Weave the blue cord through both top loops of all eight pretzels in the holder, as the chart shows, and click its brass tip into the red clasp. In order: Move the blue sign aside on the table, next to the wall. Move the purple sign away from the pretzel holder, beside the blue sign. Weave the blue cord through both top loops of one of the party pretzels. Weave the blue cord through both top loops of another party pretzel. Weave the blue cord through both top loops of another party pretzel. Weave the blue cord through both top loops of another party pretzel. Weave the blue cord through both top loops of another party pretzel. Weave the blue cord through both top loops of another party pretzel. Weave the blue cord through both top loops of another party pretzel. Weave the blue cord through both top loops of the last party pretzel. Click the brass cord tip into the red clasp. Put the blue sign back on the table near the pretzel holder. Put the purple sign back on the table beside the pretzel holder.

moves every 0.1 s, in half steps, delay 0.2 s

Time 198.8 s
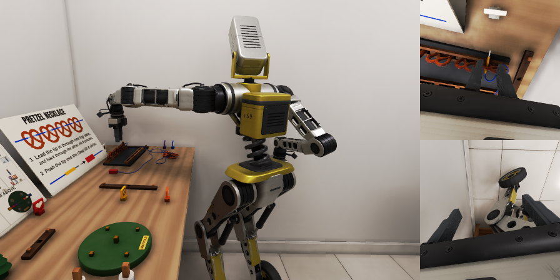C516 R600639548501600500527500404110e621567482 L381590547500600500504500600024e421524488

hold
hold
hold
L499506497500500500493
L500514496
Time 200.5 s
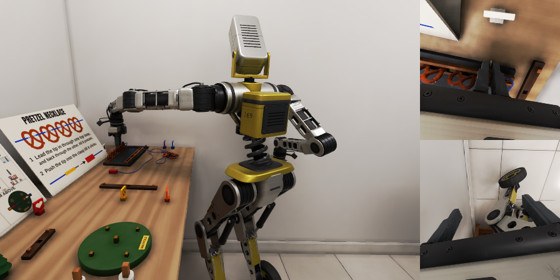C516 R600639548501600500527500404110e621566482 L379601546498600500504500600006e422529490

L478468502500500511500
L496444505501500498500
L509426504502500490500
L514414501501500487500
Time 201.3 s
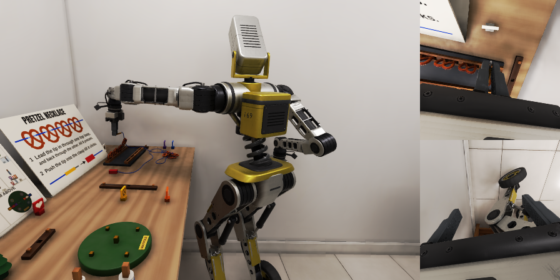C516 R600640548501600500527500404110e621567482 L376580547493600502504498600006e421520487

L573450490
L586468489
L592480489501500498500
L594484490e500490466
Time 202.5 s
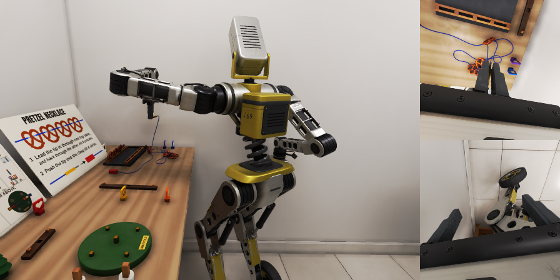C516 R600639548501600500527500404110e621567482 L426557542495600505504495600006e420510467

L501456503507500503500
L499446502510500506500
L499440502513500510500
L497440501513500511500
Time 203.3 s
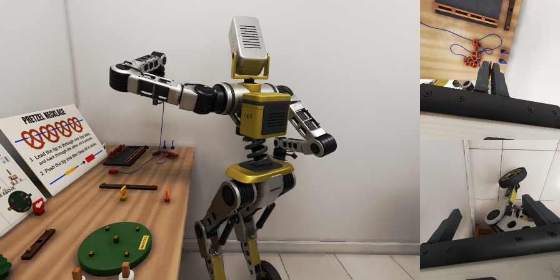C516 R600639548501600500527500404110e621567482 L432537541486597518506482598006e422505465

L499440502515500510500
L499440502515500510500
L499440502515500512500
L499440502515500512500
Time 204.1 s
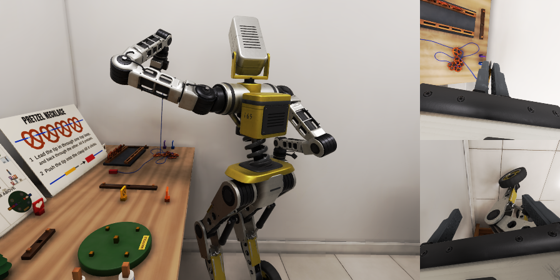C516 R600639548501600500527500404110e621567482 L432510542470587540510462592006e424498462

L498440499515500512500
L497442501513500511500
L500446500512500509500
L502452501510500506500
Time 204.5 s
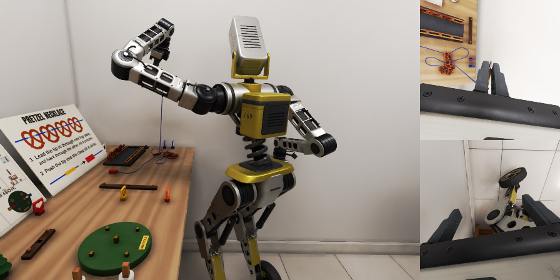C516 R600639548501600500527500404110e621567482 L432497542464579549514453587006e426494462

L500472500507500505500
L500492500
hold
L500500500
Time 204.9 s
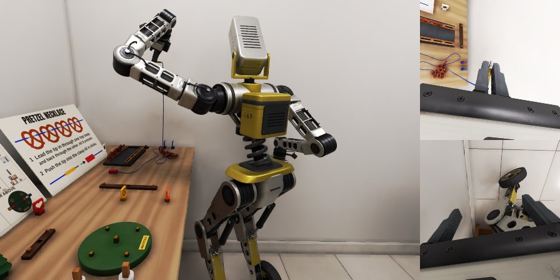C516 R600639548501600500527500404110e621567482 L432487542459574554517448584006e427491462

hold
hold
hold
hold
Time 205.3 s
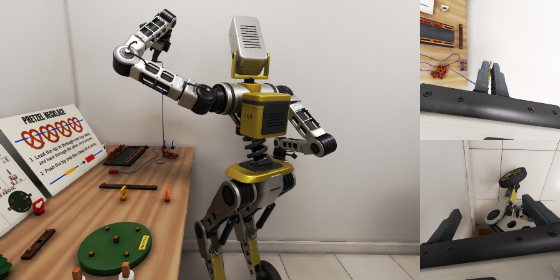C516 R600639548501600500527500404110e621567482 L432487542459574554517448584006e427491462

hold
hold
hold
hold
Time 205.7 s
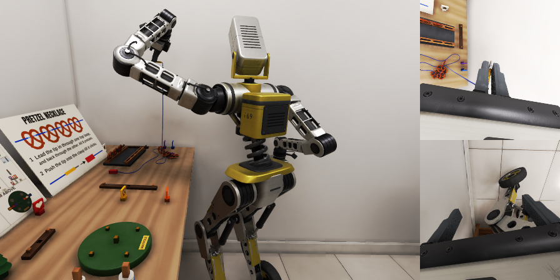C516 R600639548501600500527500404110e621567482 L432487542459574554517448584006e427491462

hold
hold
hold
hold
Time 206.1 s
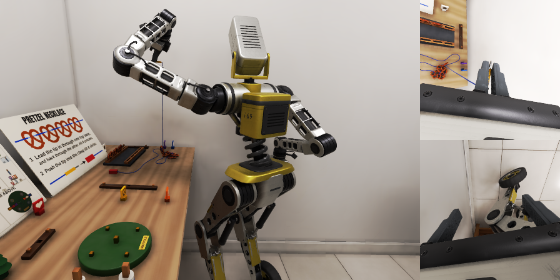C516 R600639548501600500527500404110e621567482 L432487542459574554517448584006e427491462

hold
hold
hold
hold
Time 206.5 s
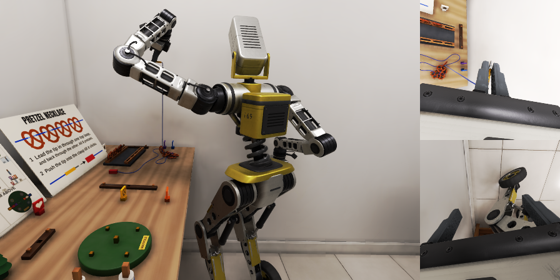C516 R600639548501600500527500404110e621567482 L432487542459574554517448584006e427491462

hold
hold
hold
hold
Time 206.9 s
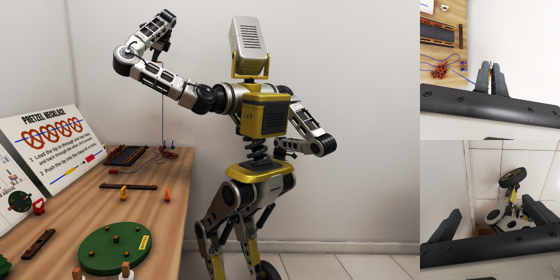C516 R600639548501600500527500404110e621567482 L432487542459574554517448584006e427491462

hold
hold
hold
L501534498491498496500
L501574496483498493500e493518495
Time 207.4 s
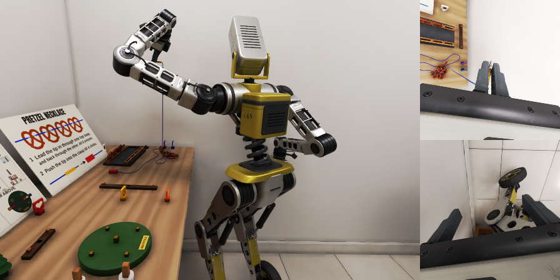C516 R600639548501600500527500404110e621567482 L432487542459574554517448584006e427491462

L499608497480498492500e489530489
L500624496480498490500e487538490
L502632494478498491500e485540494
L502634494478498491500e487538495
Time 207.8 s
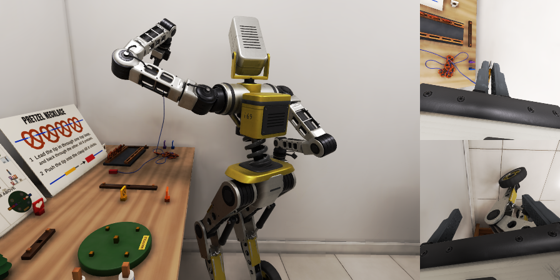C516 R600640548501600500527500404110e621567482 L432501542462580546514456589006e425495461

L501634496480496492500
L500632500480496492500
L497630507480498492500
L495630513479498494500
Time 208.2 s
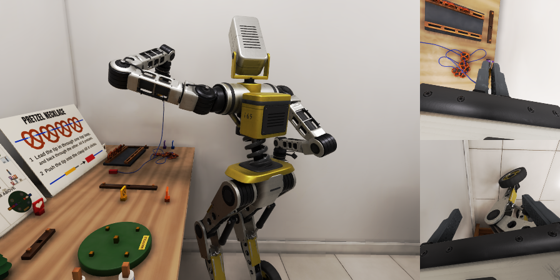C516 R600639548501600500527500404110e621567482 L432531541466589531509470595006e423503461

L493628519479498494500e493524545
L489626522479498494500e496520550
L477624519481498495500
L464620516481498495500
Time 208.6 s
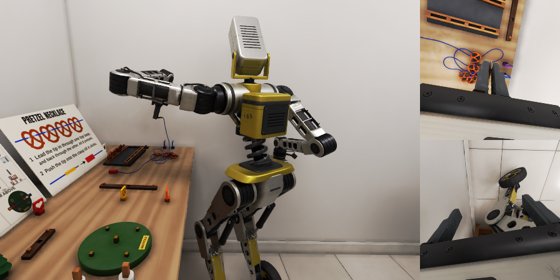C516 R600639548501600501527500404110e621567482 L431560543471594516506486599006e420510468

L444606510487498495500
L429590506494500498500
L419568505
L414546505
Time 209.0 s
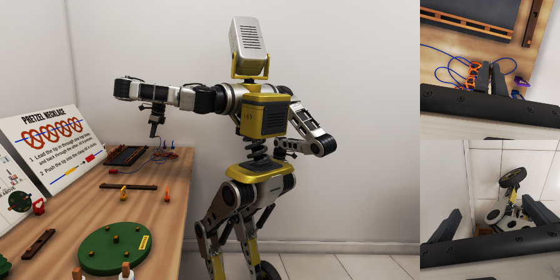C516 R600639548501600500527500404110e621567482 L424586547475597501504500600006e420518477

L419526505
L429514505e500504506
L440508505e501500509
L449508504
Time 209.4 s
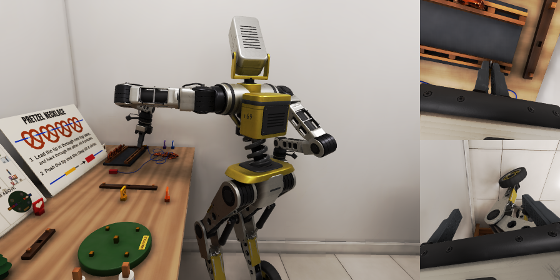C516 R600639548501600500527500404110e621567482 L406597547476597501504500600006e420523478

L463516502
L473520502
L485516500
L492510499500500500511
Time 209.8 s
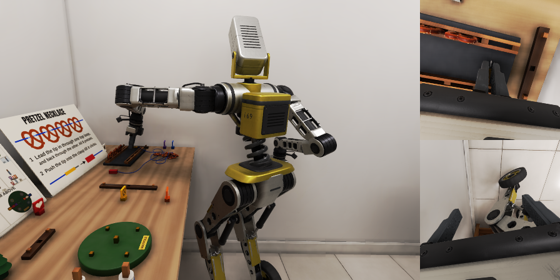C516 R600640548501600500527500404110e621567482 L395600548476597501504500600006e420524480

L497504501
hold
hold
L503500499501500498500
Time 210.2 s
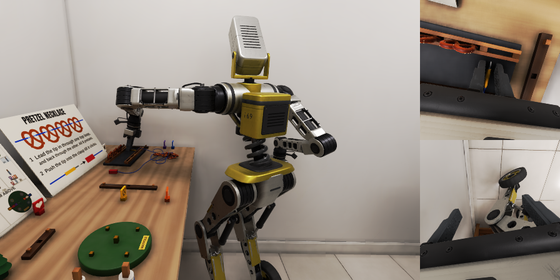C516 R600639548501600500527500404110e621567482 L393603548476597501504500600017e420525481

L515500500500500485500
L530500499497500469500
L537500499498500467500
L535502499498500473500
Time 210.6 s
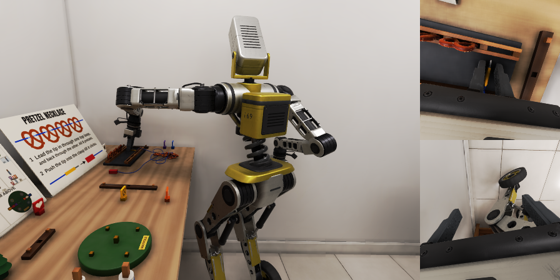C516 R600639548501600500527500404110e621567482 L394603548480598501504500600017e420525481

L522502498500500485500
hold
hold
hold
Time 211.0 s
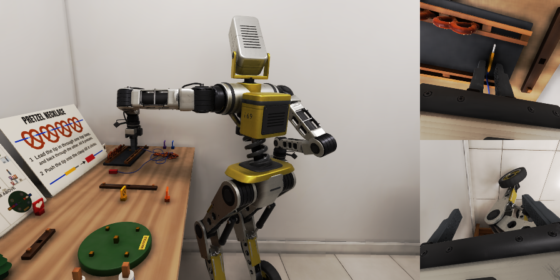C516 R600639548501600500527500404110e621567482 L401603548499600500504500600017e420527481

L504500500500498500500
L507502498
L505502498
L503502499500500500482
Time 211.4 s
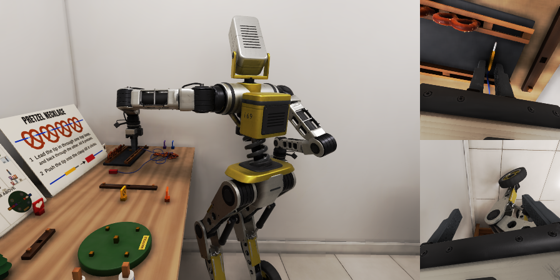C516 R600639548501600500527500404110e621567482 L402603548500600500504500600017e420527481

hold
hold
hold
L500496500498496499500
L500482500500486500500
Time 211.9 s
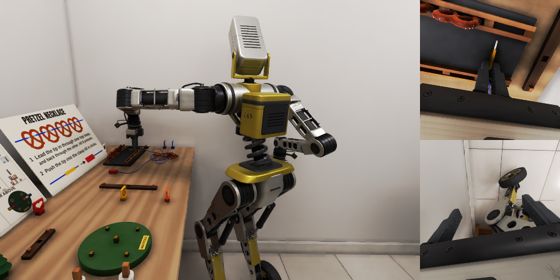C516 R600639548501600500527500404110e621567482 L402603547500600500504500600006e420527481

L498468499500470500500
L488468497500436500500e498484499
L479478498500406500500e500486500
L477488498500392500500e500494506
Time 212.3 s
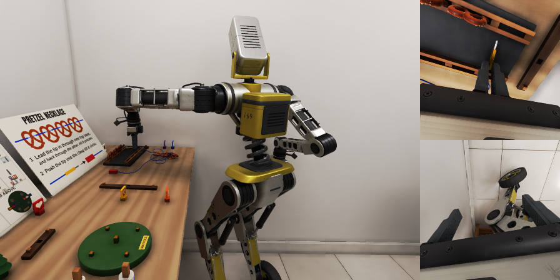C516 R600639548501600500527500404110e621567482 L402600547500600500492500600006e420526480

L479494498500388500500e500496504
L479498498500386500500e500496506
L478500500500384500500
L476500501502384501500
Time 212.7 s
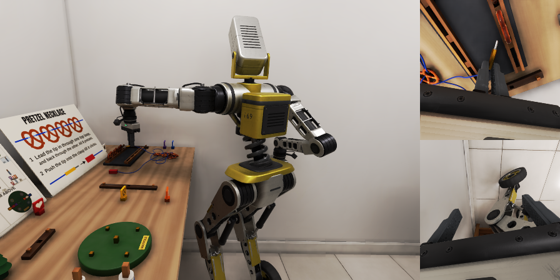C516 R600639548501600500527500404110e621567482 L397596547500600500425500566006e420523481

L473500502504384500500
L469500503508384501500e499498504
L464500503509386504500
L459496505510388508500
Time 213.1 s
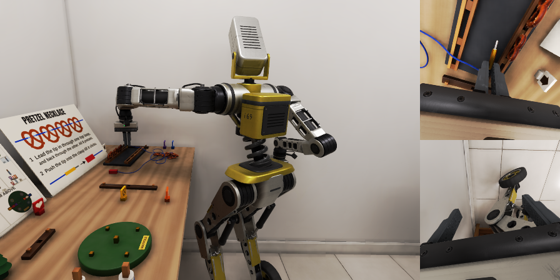C516 R600639548501600500527500404110e621567482 L391597547499600502404500473006e420524482

L453496505509392510500
L446490507508400512500e502494527
L441486503506410513500
L446490490503436510500
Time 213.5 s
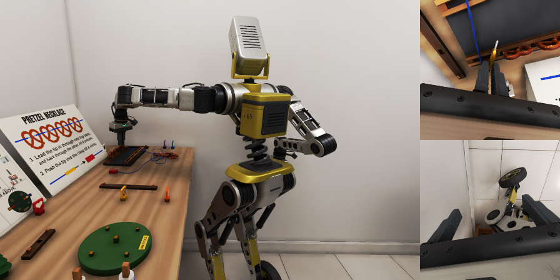C516 R600639548501600500527500404110e621567482 L382596548490599505455500411006e420524483

L457500472502464507500
L475500460500484504500
L493498457
L502498468
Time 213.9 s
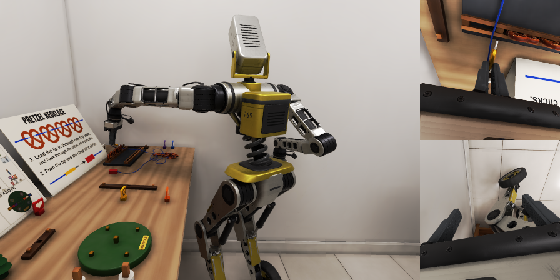C516 R599640548501600501527500404110e621566482 L371594544482598501495500400006e421524487

L502500484
hold
L501500498
hold
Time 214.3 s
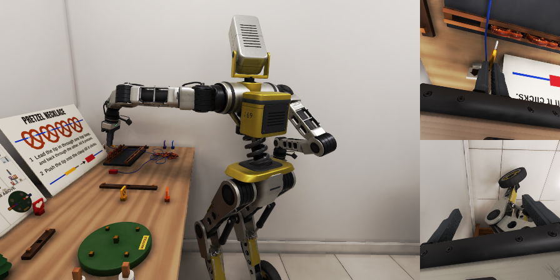C516 R600639548501600500527500404110e621566482 L371594539482598501495500400006e420523480

L500500500
hold
hold
L511504500499498491500
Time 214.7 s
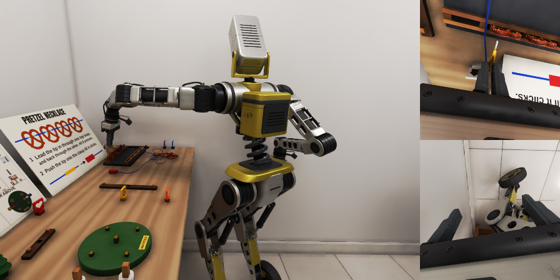C516 R600639548501600500527500404110e621566482 L371594538482598501495500400006e420523480

L524508499499498480500
L529510498500500478500
L529508498498502482500
L526506499499500487500
